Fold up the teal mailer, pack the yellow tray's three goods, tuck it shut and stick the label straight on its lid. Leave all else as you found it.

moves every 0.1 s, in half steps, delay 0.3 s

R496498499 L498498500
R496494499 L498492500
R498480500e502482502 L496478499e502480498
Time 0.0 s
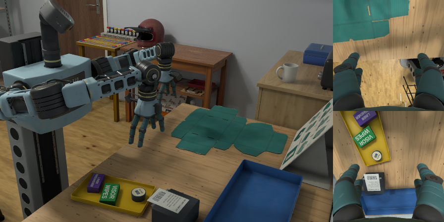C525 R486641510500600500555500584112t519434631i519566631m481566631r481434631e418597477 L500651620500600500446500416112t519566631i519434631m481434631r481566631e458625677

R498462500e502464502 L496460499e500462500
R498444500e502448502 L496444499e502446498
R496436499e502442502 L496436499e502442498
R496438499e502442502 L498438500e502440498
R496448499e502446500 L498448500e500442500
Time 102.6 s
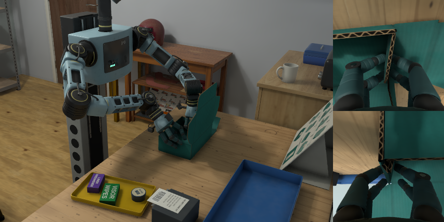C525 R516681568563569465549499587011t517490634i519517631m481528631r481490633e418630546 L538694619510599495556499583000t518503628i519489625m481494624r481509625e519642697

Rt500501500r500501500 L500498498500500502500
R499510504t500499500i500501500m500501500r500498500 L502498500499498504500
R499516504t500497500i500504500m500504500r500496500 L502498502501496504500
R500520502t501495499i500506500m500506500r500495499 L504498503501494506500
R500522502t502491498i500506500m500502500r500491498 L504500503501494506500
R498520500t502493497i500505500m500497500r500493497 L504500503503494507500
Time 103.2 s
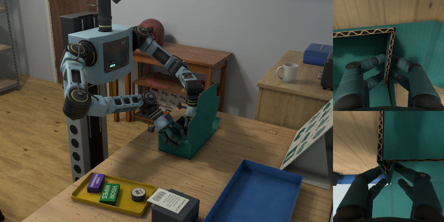C525 R516682569563569465549499587014t516488634i519518631m481529631r481489634e418630547 L538694620508600496555499583000t518503628i519489625m481494624r481509625e519642697

R498520500t502497498m500493500r500496497 L503500505503494505500
R498516500t501502499i500501500m500490500r500502498 L503500505503494505500
Rt500504500m500487500
Rt500502499i500495499m500496499r500504499 L502502502500498502500
Rt500508497i500484496m500488496r500514495
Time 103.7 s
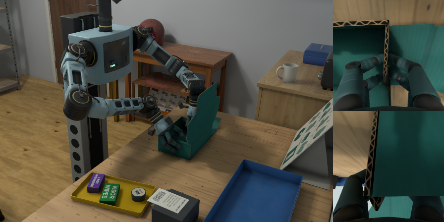C525 R516686569563570466549499587029t519480631i519525631m481528631r481481631e419631547 L539694620504600498552500586000t518503628i519489625m481494624r481508625e519642696

Rt500515493i500473490m500479490r500524489
Rt500516492i500473488m500477489r500526487
Rt500513494i500475488m500482491r500523488
Rt500508497i500483492m500486493r500517491
Rt500505498i500487494m500488494r500513493
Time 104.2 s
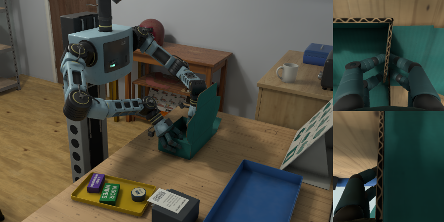C525 R516687568563570465549499587010t519490628i519515629m481512628r481490628e418632548 L539694620503600498551500586000t518503628i519489625m481494624r481508625e519641696

Rt500503499i500490495m500491496r500511495
Rt500508501i500488495m500489495r500507499
Rt500508502r500506500
Rr500506500
Rr500508498
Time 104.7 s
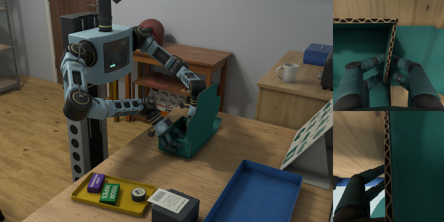C525 R516687568563569465549499587005t518491627i519512628m481512628r481492627e418632548 L539694620503600498551500586000t518503628i519489625m481494624r481508625e519641696

R499498504t501507497
L498500502
Rt500507497r500507498
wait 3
R499500504t500501500i500499500m500501502r500501500
R501504504500502498500t500505498i500494498m500497500r500506498
R502520500i500492497m500494499r500507497
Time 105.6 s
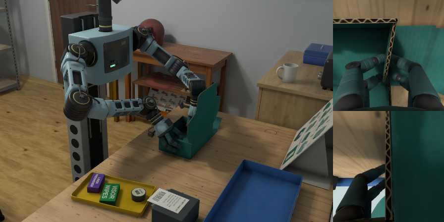C525 R516687568563570465549500587005t518493630i519514630m481513628r481493630e419632548 L539694620503600498551500586000t518503628i519489625m481494624r481508625e519642696

R504534499i500490497
R502536498t501505498
Ri500493497m500494498
hold
hold
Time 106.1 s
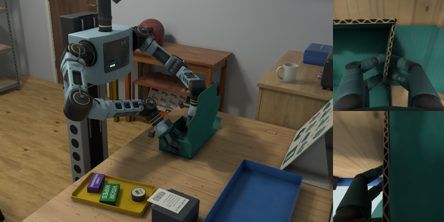C525 R516688568563568464550500587005t518493630i519514630m481514630r481494629e419633548 L539694621503600498551500586000t518503628i519489625m481494624r481508625e519641696

hold
R502528500t501502499i500496499m500497499r500503499
R504528503t500499500i500500501m500500501r500499500
Rt500498500i500502500m500502500r500498500
Rt500496500i500504500m500504500r500496500
Rt500496500i500505500m500504500r500496500
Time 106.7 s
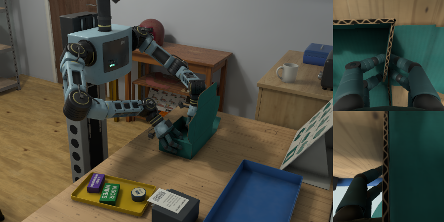C525 R516689568564568464549499587005t518493629i519514630m481515629r481494629e419633548 L539694621503600498551500586000t518503628i519489625m481494624r481508625e519642695

Ri500503500
Ri500498500m500499500
Rt501496501i500497500m500497500r500496501
Rt501495501i500498501m500498501r500495502
R502516498t501502501i500498501m500498501r500501502
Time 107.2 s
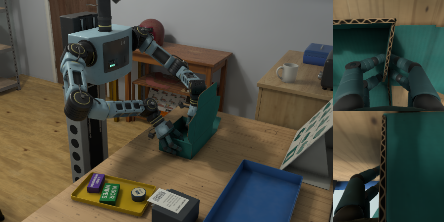C525 R516690569561572467549499587015t517488630i519519630m481519630r481489629e420633548 L539694621503600498551500586000t518503628i519489625m481494624r481508625e519642696

R502520498t501503501i500497501m500498501r500502501
R502522500i500496501m500497501r500504501
Rt500505500i500495500m500496500r500505500
Rt500505500i500495500m500496500r500505500
Rt500501500i500499500m500495500r500503500
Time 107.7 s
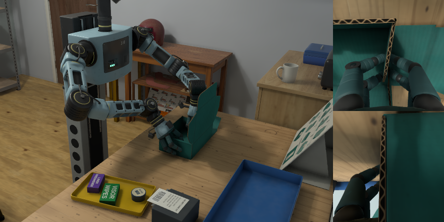C525 R516690569561572467549499587011t519488631i519515631m481516631r481488631e420633548 L539694621503600498551500586000t518503628i519489625m481494624r481508625e519641696

R502520498t500502499i500498499m500499500r500502499
Rt500505498i500493497m500494498r500507497
Rm500494497
Rt500501499i500498499m500498499r500502499
Rt500498500i500502500m500502500r500498500
Rt500496500i500504500m500504500r500496500
Rt500494500i500506500m500506500r500494500
Rt500486500i500513500m500513500r500485500
Rt500488500i500511500m500510500r500487500
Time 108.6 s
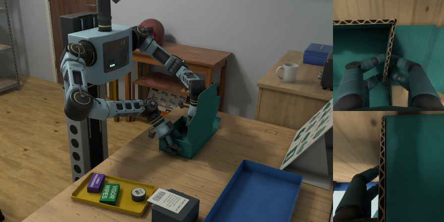C525 R516690569560573468549499587008t519489631i519512631m481513631r481490631e420633548 L539694621503600498551500586000t518503628i519489625m481494624r481508625e519642696

Rt500493500i500507500m500506500r500491500
hold
hold
hold
R502516498
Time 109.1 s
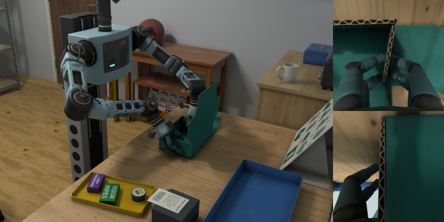C525 R516690569561573468548498587034t519475631i519525631m481525631r481476632e420633548 L539694621503600498551500586000t518503628i519489625m481494624r481508625e519642696

R500512498
R500506498
R500498498
R500492500
R500488502
R498490502
hold
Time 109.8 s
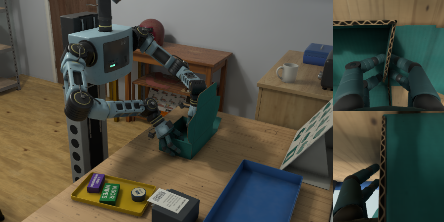C525 R516690569561572467549499587034t519475632i519525631m481525631r481475632e419633548 L539694621503600498551500586000t518503628i519489625m481494624r481508625e519642696

hold
hold
hold
hold
hold
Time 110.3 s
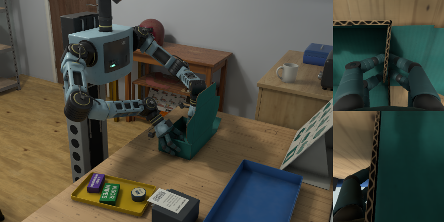C525 R516689569563570465550499587034t519475632i519525631m481525631r481475632e419633548 L539694620503600498551500586000t518503628i519488625m481494624r481508625e519642696

R498498502
hold
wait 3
R500466498504500509500t500489500i500511500m500511500r500489500e508474489
R501432496508500520500t500482500i500518500m500518500r500482500
R496410497520500543500
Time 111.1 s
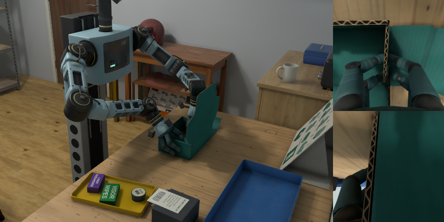C525 R516688569563569465550499587034t519475632i519525631m481525631r481475632e419633548 L539694620503600498551500586000t518503628i519488625m481494624r481508625e519642696

R494410509531500561500r500490499
R502426541541498575500
R516444576544498580500
R529464601543498575500
R535480606537498564500 L500500502
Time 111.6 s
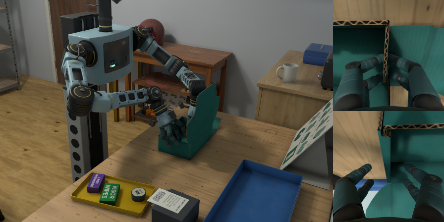C525 R516677568548583471550501586067t519458632i519541631m481541631r481458632e423625546 L539694620503600498551500586000t518503628i519488625m481494624r481508625e519642696

R526490578524498543500
R512494543
hold
hold
hold
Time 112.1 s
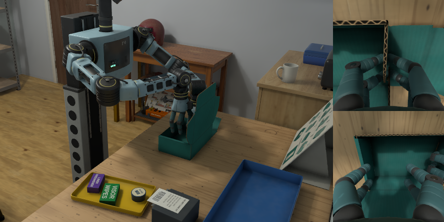C525 R520670585503600498549501587069t519457632i519543631m481542631r481457631e447620558 L539694620503600498551500586000t518502628i519488625m481494624r481508625e519642696

R498500502
hold
R498516502 Lt501500500i500505498m500505497r500494497
R498544500 Lt500501500i500501500m500501500r500501500
R498578500 Lt500502500i500498500m500498500r500502500
R498606498500500498500 Lt500503500i500496501m500496501r500504501
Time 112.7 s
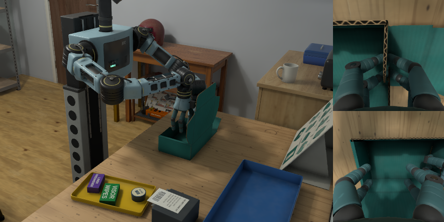C525 R521670587500600500549501587069t519457632i519543631m481542631r481457631e449620560 L539694620503600498551500586000t518502628i519488625m481494624r481508625e519642696

R498612500 L498482502t500512500i500491502m500491502r500508502
R498596500e497532514 L498448502t500515502i500488504m500487505r500512505
R498568502 L503408507498500502500i500492504m500491505r500509505
R498544502 L509380516495500503500i500498503r500503503
R498526502 L524386543486498511500i500502502m500497502r500501502
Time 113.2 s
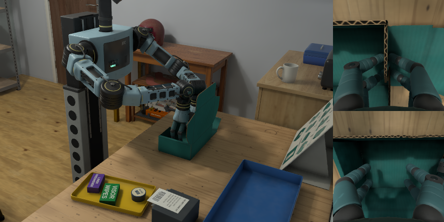C525 R521686587500600500549500587069t519457632i519543631m481542631r481457631e448627562 L539693620503600498551500586008t518508629i519485626m481490625r481513626e519642696

R498516500 L550418581474498521500i500502501
R498516500m500501500 L577464608464498528500
L601508619462498527500
Ri500501500 L607534610467500522500
Rt500501500m500502500 L600542594473500515500
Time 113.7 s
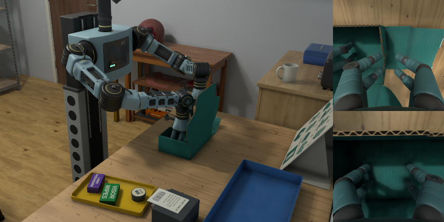C525 R521694587500600500549500587070t519457631i519542631m481542631r481457631e449629564 L542673626498600491550509586025t518520631i519479631m481480630r481521631e523637703

Ri500502500 L574534569482500509500
L543522541489498504500
Rm500503500
L504502503
Rr500501501
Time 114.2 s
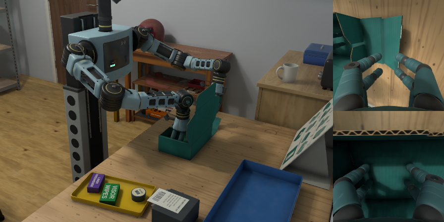C525 R521694587500600500549500587070t519456631i519542631m481542631r481457631e449629563 L562678647482593469546536581025t518520631i519479631m481480631r481521631e522637720

Ri500502501
Rm500503501
Rt500502501i500503501
L501500496
Rm500503500
hold
Ri500503500
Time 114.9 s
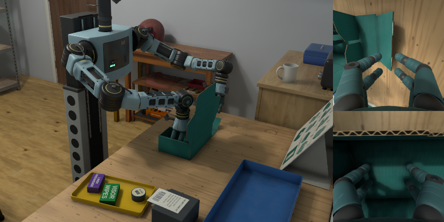C525 R521694587501600500549500587070t519457631i519542631m481543631r481457631e449629563 L564679649482592467545538581025t518520631i519479631m481480631r481521631e522637721

hold
Rt499501500
Rm500502500
L500506498
L500530500498500502500
Rt500501500 L498558498489500506500
Rm500501500 L495564493470500517500
L491556484450500527500
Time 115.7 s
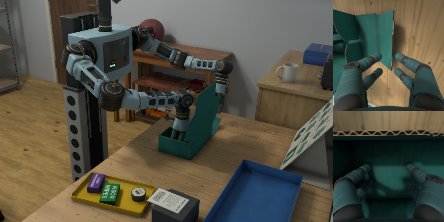C525 R521694587500600500549500587069t518457631i519543631m481544631r481457631e449629564 L565679648482592467545538581025t518520631i519479631m481480631r481521631e522637721

Ri500504500 L482538464439500531500
L472522446441500530500
L466506434459498521500
L464490432
L468468443498500502500
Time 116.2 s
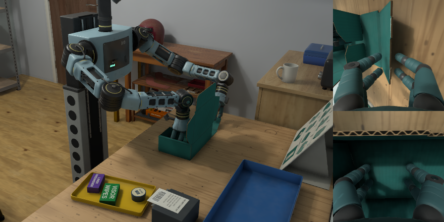C525 R521694587500600500549500587069t518457631i519543631m481543631r481457631e449629563 L562690644468576444537565566025t518520631i519479631m481480631r481521631e518643720

L475448452507500495500
Rm500501500 L479438459509500496500t500500501
Rr500501500 L480434464507500497500
Rm500501500 L477434459t500499500e514484492
Rt501502500 L475440452t500495499i500506499m500506499r500491498
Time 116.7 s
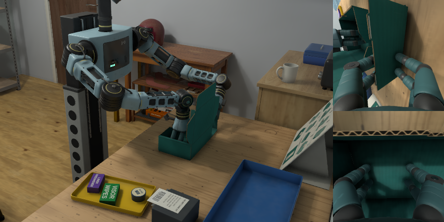C525 R521694587500600500549500587070t518457631i519542631m481543631r481457631e449629563 L556685633464568436533573559026t518521631i519479631m481480631r481522631e516647716

Ri500506500 L468448443503500496500t500493498i500508498m500508498r500489497
L465458436509500496500
Ri500506501 L464468434514500492500m500507498r500492498
L467478441514500492500m500507498r500492498
Rt500501501 L477488459m500506498
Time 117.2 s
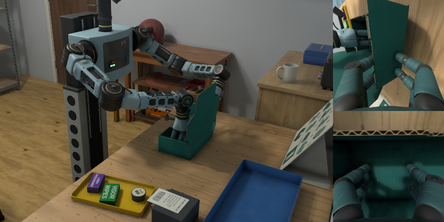C525 R521694587500600500549500587069t519457631i519542631m481543631r481457631e449629563 L552672625466571439535570562023t518521630i519482630m481481631r481521631e519644715

Lt500498500i500501500m500502500r500494499
Rm500499501 Lt500499500i500498501m500499501r500496499
Rm500499500 L498498498500500500500i500497501m500497501r500497499
Lt501500500i500497501r500498499
Li500497501m500498501
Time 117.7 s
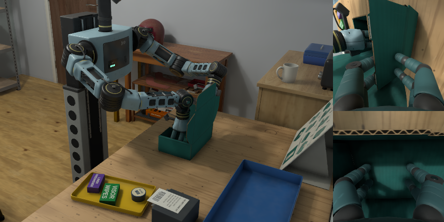C525 R521694587500600500549500587069t519458631i519543631m481544631r481457631e449629563 L547668616469577444538564567020t518520631i519484629m481484630r481521631e520642708

Rm500499500 Lr500499500
Ri500506500 Lt500499500i500499500
Rt499500500 Li500501499m500502499r500497499
hold
L498502498t500499500m500501500r500498500
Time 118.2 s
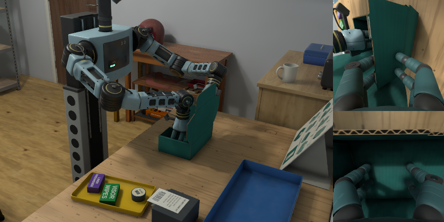C525 R521694587500600500549500587069t519458631i519543631m481543631r481457631e449629564 L547668616469577444538564567025t519521631i519480631m481480631r481522631e520642708

L498506498495500503500t500499500i500499501m500499501r500500501
L497510495493500505500t500502500i500497501m500497501r500502500
Rt500499501 L497516495491500506500t500504500i500495501m500495500r500504500
L495518493489500506500t500509500i500491500m500491500r500509500
L495520493486500508500t500524500i500477500m500478499r500523500
Rt500499500 L496518491484500509500t500538498i500463497m500465497r500540498
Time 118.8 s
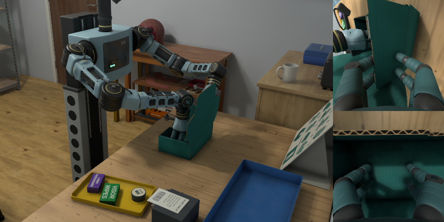C525 R521694587500600500549500587069t518457631i519543631m481543631r481457631e449629563 L547668616468575442537566565027t519522631i519479631m481478632r481522631e520642708

L496512491484500509500t500526499i500471498m500466495r500541496
L495510493486500510500t500510500i500486499m500485499r500537494
Ri500507499r500500501 L497504495486500508500t500498501i500499501m500500501r500522494
L498500498486500508500t500496501i500503501m500506502r500499501
L500494500480500510500t500497500r500487504
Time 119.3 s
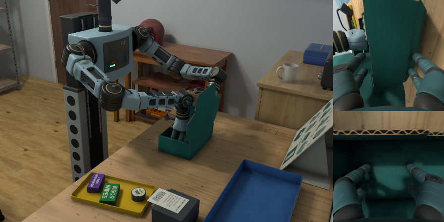C525 R521694587500600500549500587069t518457631i519543631m481543631r481457631e449629564 L546671614464567436533574559096t519557630i519445630m481442629r481558630e518645708

Ri500499500 L503492505470500517500t500497500r500484504
Ri500496500r500501500 L508496514452500525500
Ri500495501m500501501 L512498521441498531500r500494501
L514502525437498533500
Ri500496501 L512502523446498528500
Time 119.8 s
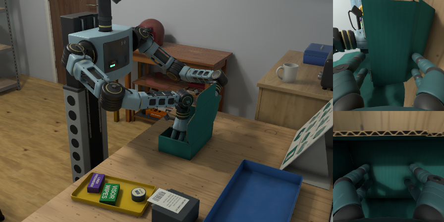C525 R521694587501600499549501587075t518456631i519548631m481542631r481456631e449629564 L546670615458554427527584547091t519554631i519447631m481446631r481557630e516648709

Rt500501500 L508502514464498518500t499498501
Ri500495500m500502500r500502500 L503502505482500509500
hold
Ri500494500 L498500498
Rm500503500 Lt500498500
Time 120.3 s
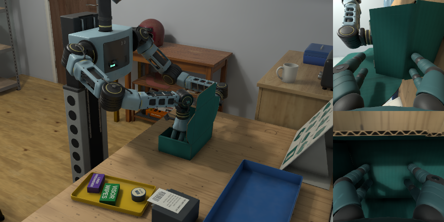C525 R521694587501600500549500587074t518456631i519546631m481542631r481456631e449629563 L548669619452516414508599513090t518553631i519447631m481446631r481554631e511653708

Rt501502501m500503501 Lt500496500i500504500m500504500r500495500
Ri500494501 L498506498t500495500i500505500m500505500r500493501
Rr500503501 L500512498502500500500i500505500m500505500
L499516496513500494500t500495500i500505500m500505500r500494500
Ri500495500 L496518491529500485500t500495500i500505500m500505500r500495500
Rr500502500 L492516486546496474500t500495500i500505500m500505500r500495500
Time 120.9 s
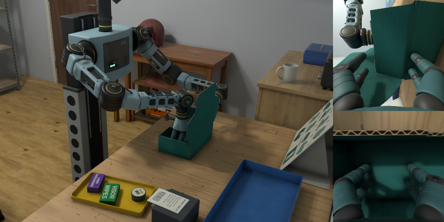C525 R521694587501600500549500587071t519457631i519543631m481542631r481457631e449629564 L548669619452514414507599512086t518552631i519449631m481449631r481552631e511653707

Rm500503500 L489514484558490464500t500495500i500505500m500505500r500495500
Rt500502500m500504500 L487510481564484455500t500495500i500505500m500505500r500495500
L485506481565478447500t500495500i500505500m500505500r500495500
Rr500501500 L483504482560474440500t500501500i500505500m500505500r500495500
Ri500497500 L483504484556470433500i500506500m500505500r500495500
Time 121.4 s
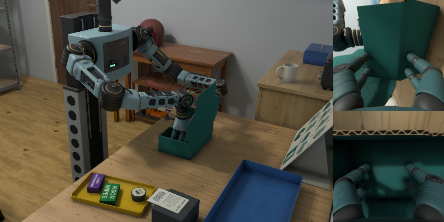C525 R521694587501600500549500587069t519457631i519542631m481542631r481457631e449629564 L547673618456539419519592534071t518543631i519455631m481455631r481543631e512652710

L482508486546470427500m500505500r500495500
L484508489541470422500i500505500m500505500r500495500
L485512493534474419500i500505500m500505500r500495500
Ri500498500 L487514495528476416500i500505500m500505500r500495500
L489516496524484425500i500505500m500505500r500495500
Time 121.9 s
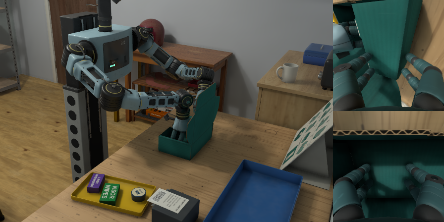C525 R521694587501600500549500587069t519457631i519542631m481543631r481458631e449629564 L545676615497580440542555572066t518542631i519459631m481462631r481537631e515648715

Rr500500501 L492518498522490439500i500505500m500505500r500495500
Rt500501501i500498501 L496522501519494453500i500505500m500505500r500495500
Rr500499500 L498526502515496466500i500505500m500505500r500495500
L501530504508498477500i500500501m500505500r500501500
Ri500499501 L503532505i500499500m500505500r500501500
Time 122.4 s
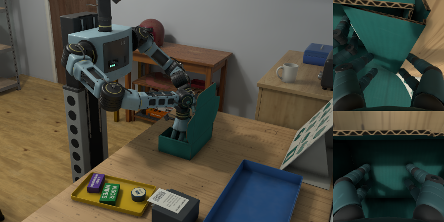C525 R521694587501600500549500587069t519457631i519542631m481543631r481458631e449629564 L543679614550577460549513586062t518542631i519464631m481469631r481530631e514649711

L505530507501500494500m500505500
Rm500502500 L505524507m500505500
Rt500501500 L505518507m500505500
L505512505m500505500
Ri500500501r500499500 L503510505m500505500
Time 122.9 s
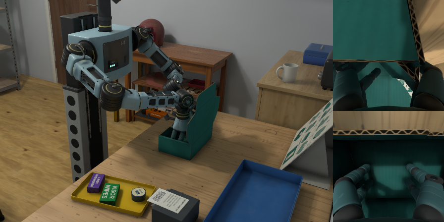C525 R521694587500600500549500587069t519457631i519542631m481544631r481457631e449629564 L543684615562570465549500587060t518542631i519466631m481476631r481529631e513651711

Ri500501500 L503508505m500505500
Rm500501499 Li500500501m500501500r500499500
Lt500492500i500512499m500511496r500488498
Rm500499499 Lt500482498i500526494m500523489r500475492
Rm500498500 Lt500475495i500535488m500532482r500467486
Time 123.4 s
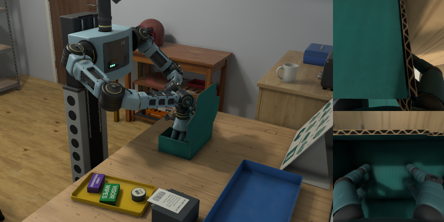C525 R521694587500600500549500587069t519457631i519542631m481545631r481457631e449629564 L544687617563570465549500587061t518542631i519465630m481482631r481529631e512652712

Lt500482496r500475488
R496516499t500499500 Lt500492498i500524491m500525486
Rr500497501 Lt500499500i500521491r500478490
Rt500498501
Rm500499501 Lm500523486
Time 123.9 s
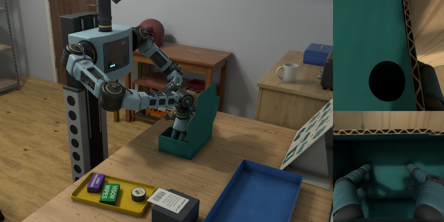C525 R521694587500600500549500587069t519459631i519543631m481544631r481458631e449629564 L544688616563570465549500587023t518519627i519479629m481490628r481516628e512652712

Lt500493503i500505501m500512494r500495501
Rt500498500r500497500 Li500507499r500494500
Li500508499
Rt500497500r500497500 Li500510498r500493499
hold
